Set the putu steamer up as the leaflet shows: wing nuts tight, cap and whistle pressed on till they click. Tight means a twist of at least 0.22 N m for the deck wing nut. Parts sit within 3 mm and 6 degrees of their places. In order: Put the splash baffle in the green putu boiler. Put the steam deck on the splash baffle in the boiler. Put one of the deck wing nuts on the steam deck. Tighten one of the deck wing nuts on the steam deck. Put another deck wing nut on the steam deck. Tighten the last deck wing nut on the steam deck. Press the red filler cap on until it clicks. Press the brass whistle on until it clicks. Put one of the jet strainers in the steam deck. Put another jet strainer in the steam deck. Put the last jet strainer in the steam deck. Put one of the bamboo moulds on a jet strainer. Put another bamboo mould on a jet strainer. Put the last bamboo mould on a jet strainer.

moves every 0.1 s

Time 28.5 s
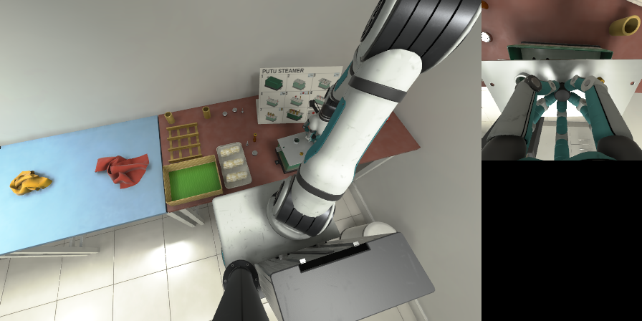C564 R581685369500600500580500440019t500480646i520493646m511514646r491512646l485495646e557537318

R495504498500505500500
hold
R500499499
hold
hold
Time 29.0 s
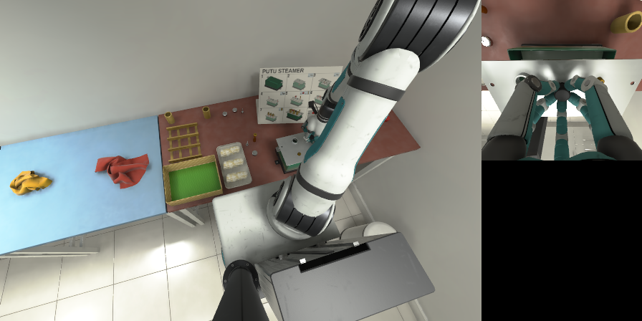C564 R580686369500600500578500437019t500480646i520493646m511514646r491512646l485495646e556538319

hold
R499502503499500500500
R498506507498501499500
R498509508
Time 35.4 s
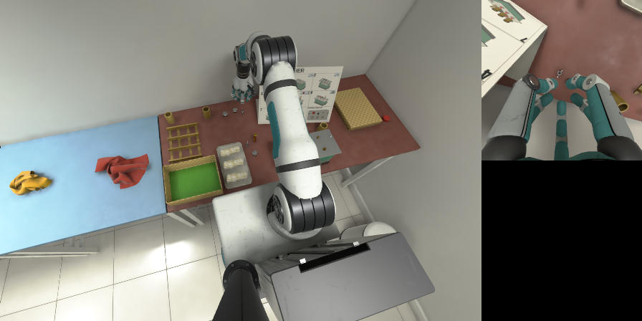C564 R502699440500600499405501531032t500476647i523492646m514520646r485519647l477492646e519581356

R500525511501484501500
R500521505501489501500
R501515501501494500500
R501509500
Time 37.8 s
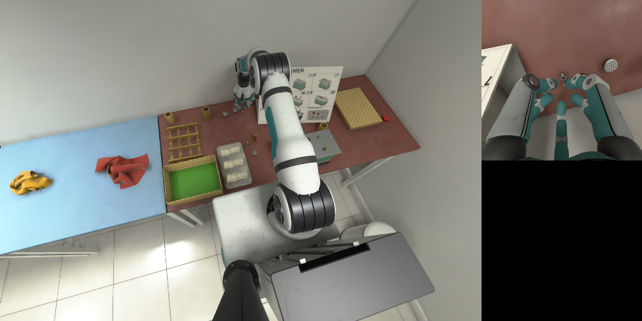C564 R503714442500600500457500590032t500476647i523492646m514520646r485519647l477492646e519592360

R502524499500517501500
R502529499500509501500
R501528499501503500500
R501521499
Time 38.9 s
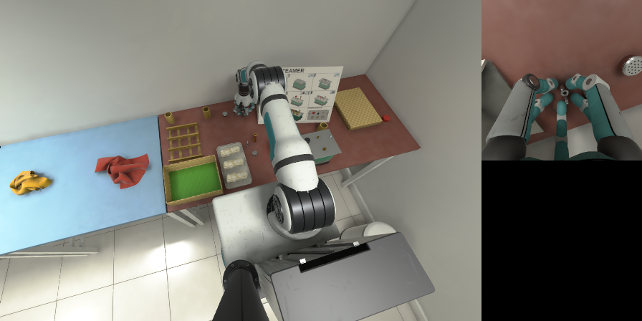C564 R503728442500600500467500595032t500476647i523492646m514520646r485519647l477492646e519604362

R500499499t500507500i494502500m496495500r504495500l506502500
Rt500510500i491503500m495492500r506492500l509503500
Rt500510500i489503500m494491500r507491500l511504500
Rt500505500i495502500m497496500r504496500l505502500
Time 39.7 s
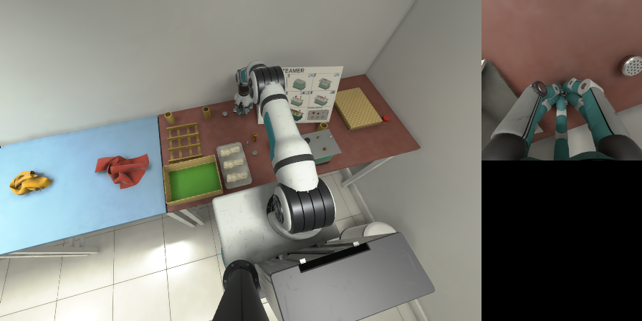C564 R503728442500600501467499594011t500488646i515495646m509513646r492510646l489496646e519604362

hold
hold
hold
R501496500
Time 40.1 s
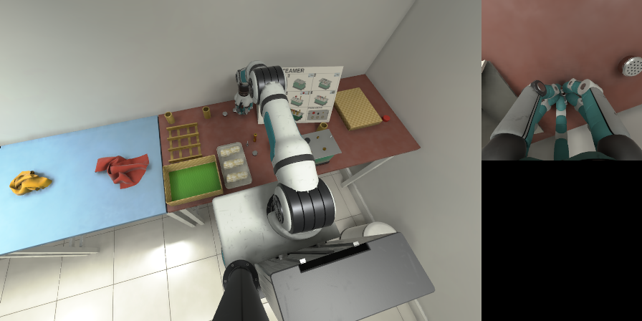C564 R503728442500600501467499594011t500488646i515495646m509513646r492509646l489496645e519604362

R501492499
R501485499
R501478499
R501469500
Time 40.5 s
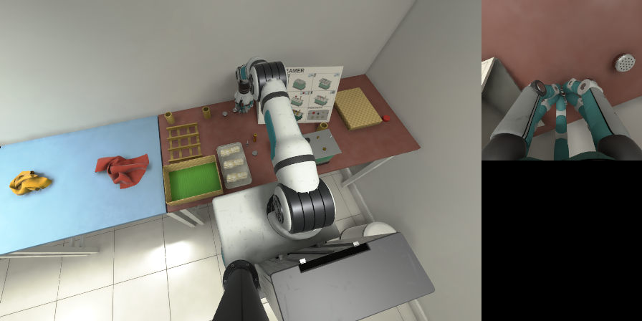C564 R503723442500600501467499594011t500488646i515495647m509513646r492509646l489496645e519599361

R501463500
R501461499
R501462498
R500467495499501500500
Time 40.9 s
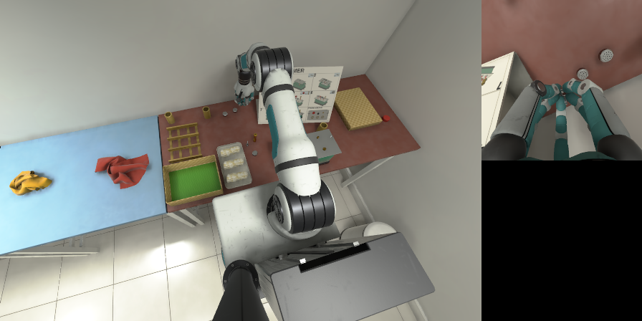C564 R503707442500600501467499594011t500488646i515495647m509513646r492509646l489496645e520586358

R501472491
R505475481499502500500
R510476471500504500500
R517479461500505500500
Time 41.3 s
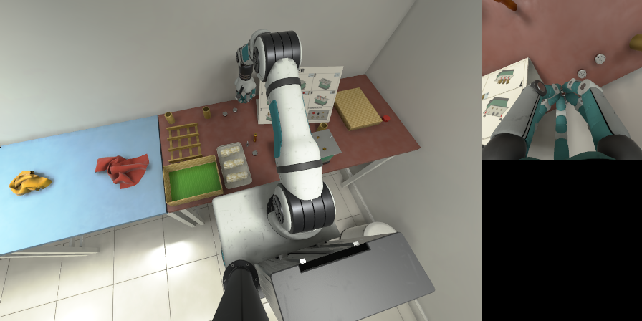C565 R505696434500600501471499596011t500488646i515495647m509513646r492509646l489496645e521573353

R523482455500506500500
R530486453499508500500
R535489453499509500500
R541492457499509500500
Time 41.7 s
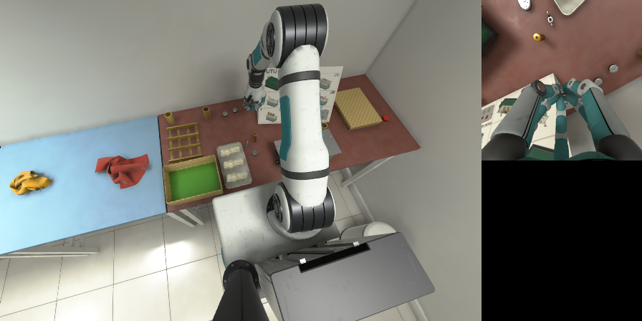C564 R517690415500600501482499598011t500488646i515495647m509513646r492509646l489496645e527555343

R546493463499510500500
R551494469499511500500
R555495475500511500500
R557496480500511500500
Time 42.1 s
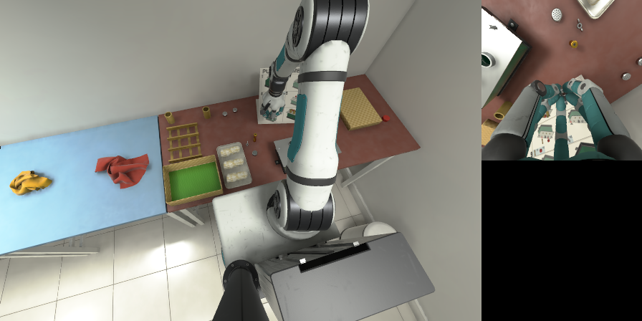C564 R538687402499600501497499600011t500488646i515495647m509513646r492509646l489496645e538547335

R558496484499512500500
R558496487499512499500
R559496489500511499500
R559495489500510499500
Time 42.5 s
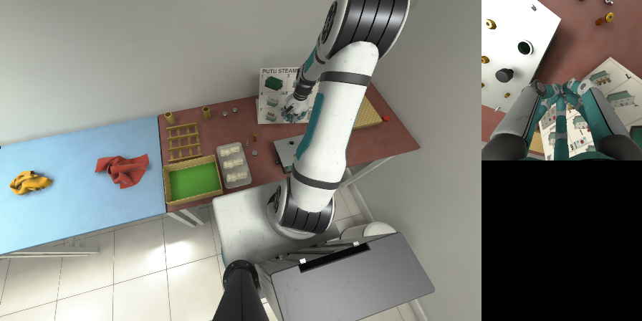C564 R563686396499600500515500599011t500488646i515495647m509513646r492509646l489496645e549545332

R559495489500510499500
R558496488500510499500
R558498486500510500500
R556500484500509500500
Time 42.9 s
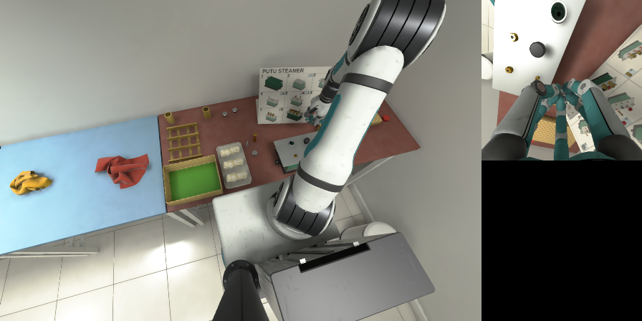C564 R589685391499600501530500596011t500488646i515495647m509513646r492509646l489496645e561546329

R553501482499508499500
R546504482500507499500
R537508483500506499500
R524512487500504499500
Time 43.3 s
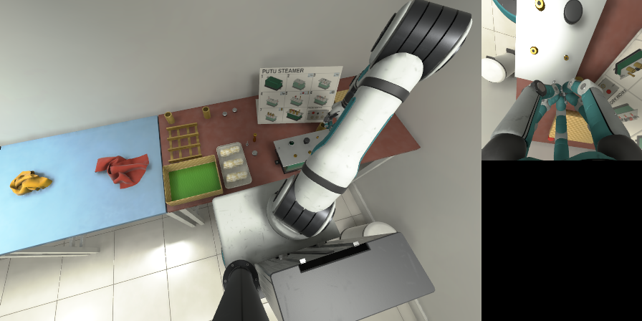C564 R609687384499600500540500592011t500488646i515495647m509513646r492509646l489496645e571549327

R514515492500502499500
R505514496
R501509498
R499504499
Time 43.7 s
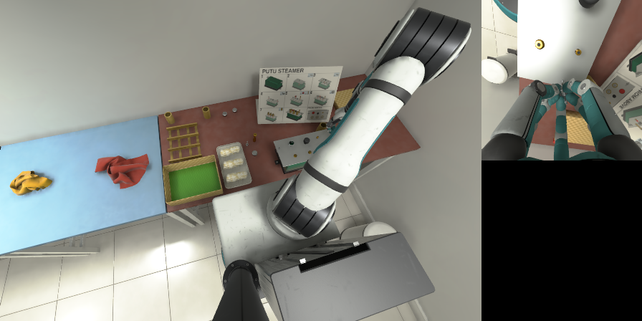C564 R612693382500600500541500591011t500488646i515495647m509513646r492509646l489496645e574552329

hold
hold
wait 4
R498499499
hold
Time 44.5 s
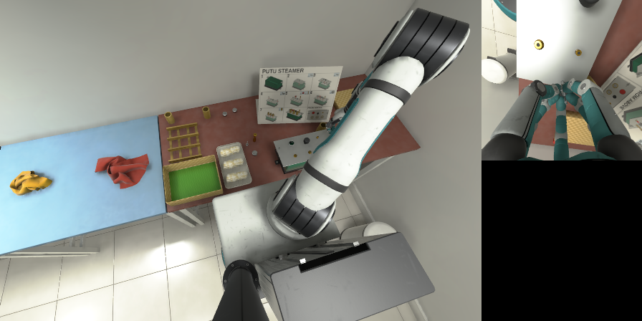C564 R612693382500600500541500591011t500488646i515495647m509513646r492509646l489496645e574553329

hold
hold
R500503498
R499508498500501500500
R499509499
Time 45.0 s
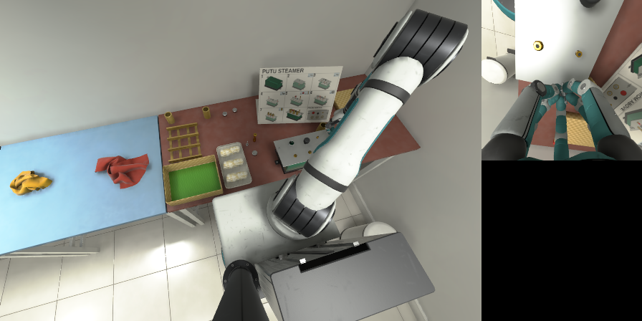C564 R612695382500600500542500591011t500488646i515495647m509513646r492509646l489496645e575554330

R499507499
R500505499
R500504499
R500502499
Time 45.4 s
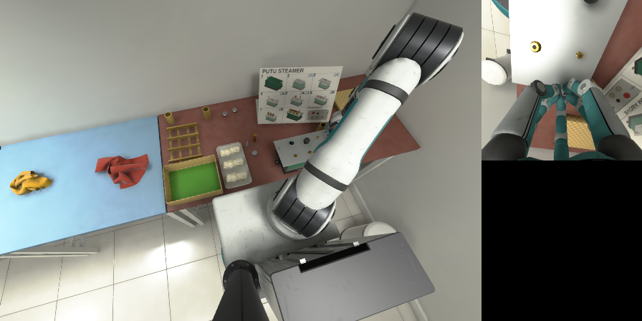C564 R612698382500600500542500591010t500488646i515495647m509513646r492509646l489496645e575555331

hold
hold
R499501500
R498500501
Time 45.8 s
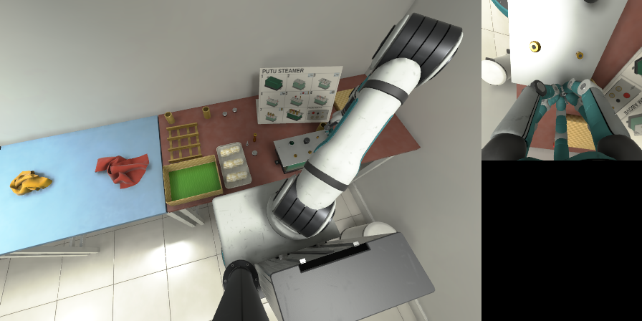C564 R612698382500600500542500591010t500488646i515495647m509513646r492509646l489496645e575555331

R498500500
R498500498
R498500497
R498500496
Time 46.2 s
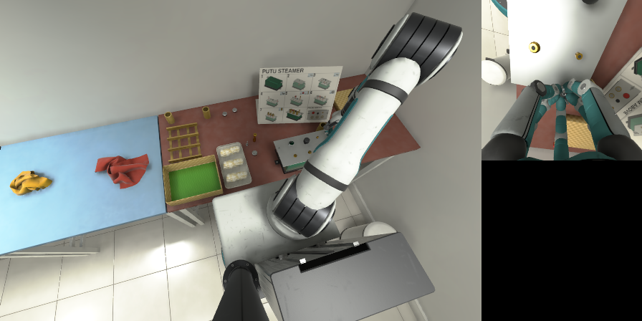C564 R612698382500600500542500591010t500488646i515495647m509513646r492509646l490496645e575555331

R499500496
R501500496r504499498
R502500497
R502500498
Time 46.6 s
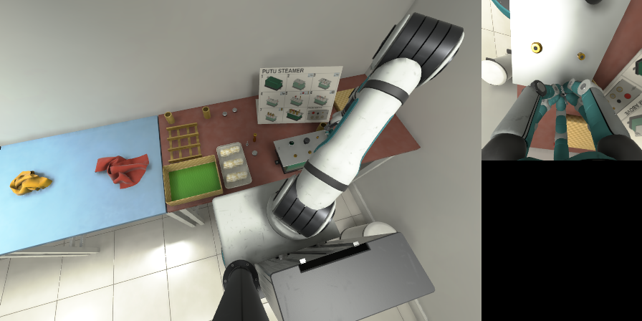C564 R612698381500600500542500591010t500488646i515495647m509513646r492509645l490496645e576555330

R501499500
R501498501
R500498502
R499499502
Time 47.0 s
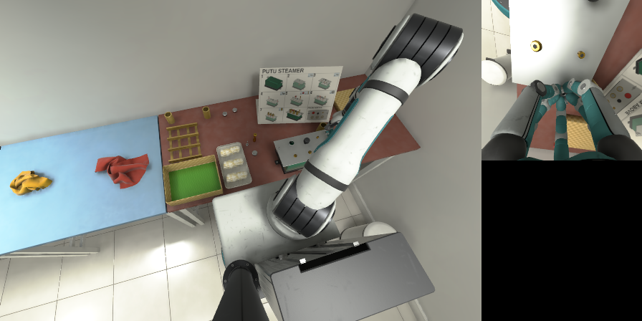C564 R612698382500600500542500591010t500488646i515495647m509513646r492509645l490496645e576556331

R498499502
R498499501
R499500500
R499502498
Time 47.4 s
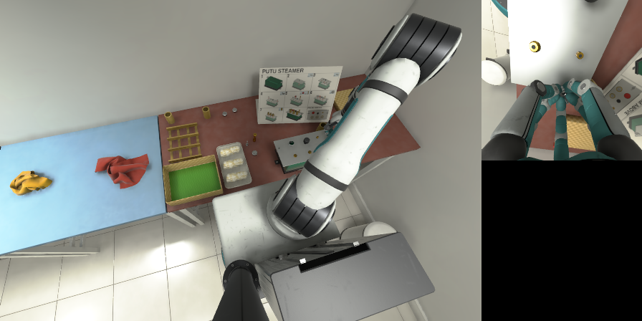C564 R612698382500600500542500591010t500488646i515495647m509513646r492509645l490496645e575556331

hold
Rr503500499
hold
hold
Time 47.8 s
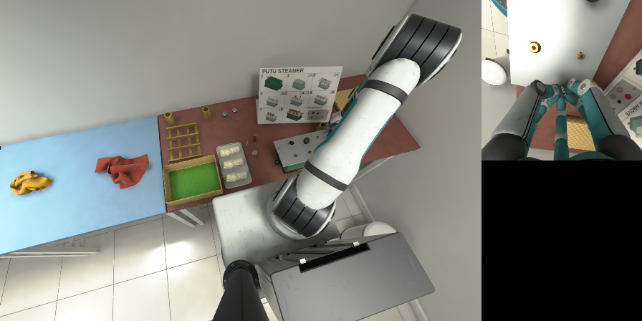C564 R612699382500600500542500591010t500488646i515495647m509513646r492509645l490496645e576556331

R499500499
R499502499
R500503499
R499504500500502500500
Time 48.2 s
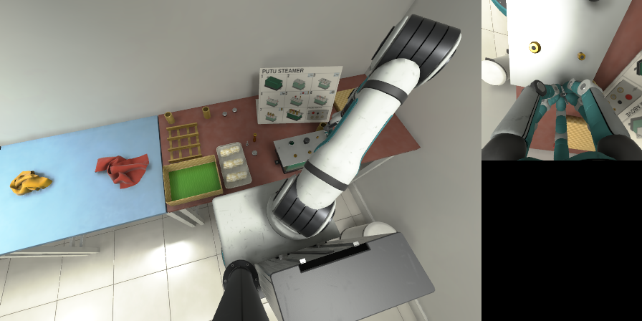C564 R612700382500600500542500591010t500488646i515495647m509513646r492509645l490496645e576556332

R499503500500515500500
R499501500500530500500
R498500500500543500500
R498500500500550500500
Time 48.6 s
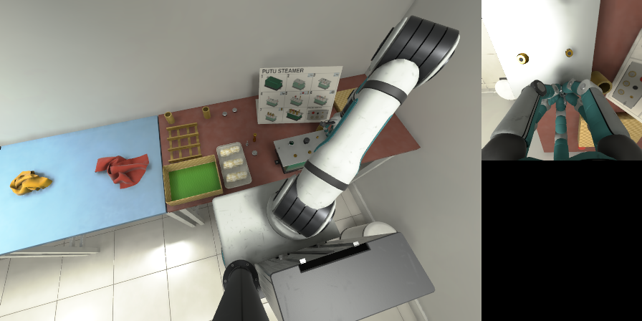C564 R612701382500600500574500568010t500488646i514495646m508513646r491509645l490496645e576557332

R498500500501553500500
R498500500501553500500
R498499501500549500500r504498499
R499499501500543500500
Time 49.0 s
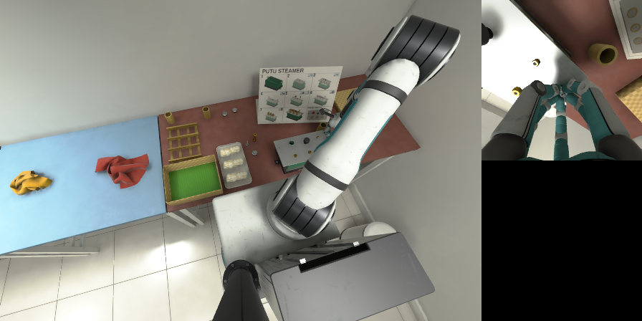C564 R611701382500600500600500499011t500488646i514495646m508513646r492509646l489496645e576557332

R499500501500527500500
hold
R500500500500502499500
hold
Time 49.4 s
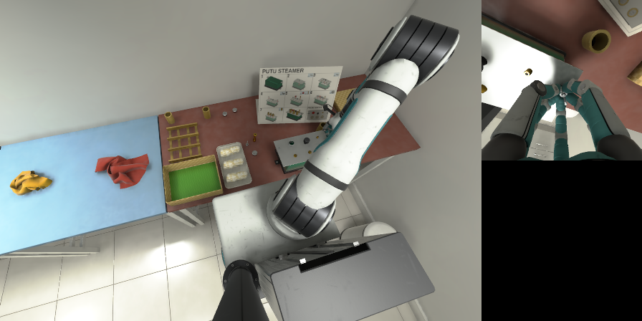C564 R611701382500600500597500475010t500488646i514495646m508513646r492509646l489496645e576557332

hold
Ri496502498m498496498r503499498
R501499500t500501499i498501499m499499499r501499499l501500499
Rt500499500i501500500m500501500r499500500l500499500
R502499500r500501500l499500500
R503499500t500499500i501500500m501501500r500501500l499500500
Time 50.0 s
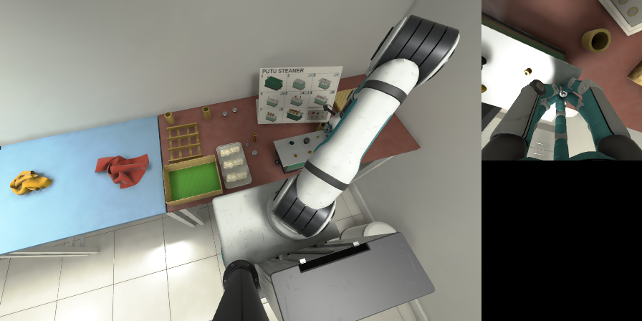C564 R612701381500600500597500475012t500486646i516494647m509514646r491509646l488495646e576557332

R503499500t500499500m501501500r499501500l499500500
R504498500t500497500i502499500m502502500r499503500l497500500
R505498500t500493500i506498499m504505500r496508500l493498500
R505498500t500488500i510497499m506508500r494513500l490497501
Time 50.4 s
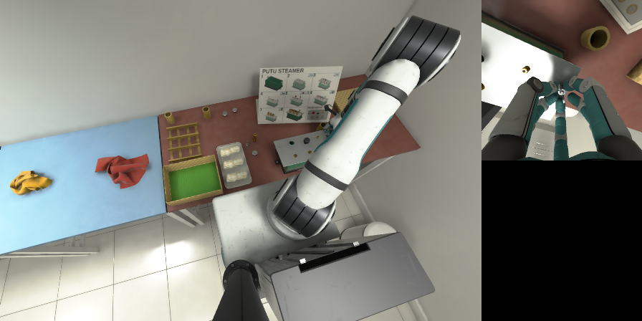C564 R613701381500600500597500475022t500481646i519493646m511517646r488513646l484494645e577557332

R505498500t500485499i512497499m507509500r492517500l487496501
R504498500t500482499i511497501m508510501r493512501l487496501
R503498499t500482499i511497501m508510501r494509501l487496501
R503498498t500484499i510497500m508510500r494507500l488497500
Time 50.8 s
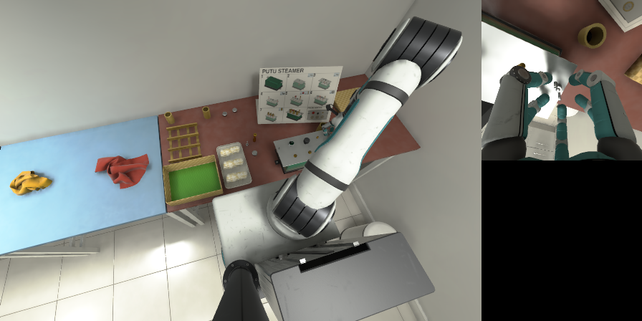C564 R615700381500600500597500475057t500459645i533489647m520528647r480528646l469490647e577557331

R503498498t500493501i510497500m507509500r494507500l489497500
R503498498t500500501i506498500m504505500
R503498498t500504501m501502500
R503498498t500503501
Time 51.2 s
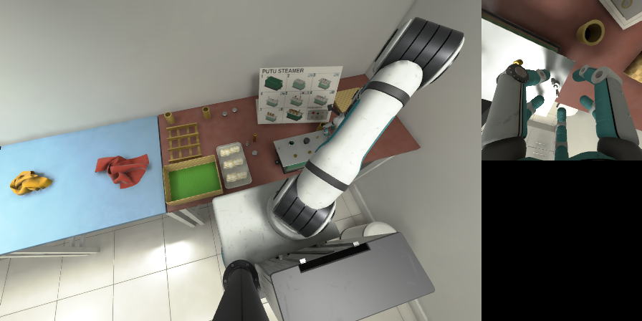C564 R616700381500600500597500475068t500457646i540487646m525534647r475534646l461487647e578557331

R503498499
R503498499
R503498499
R505498504
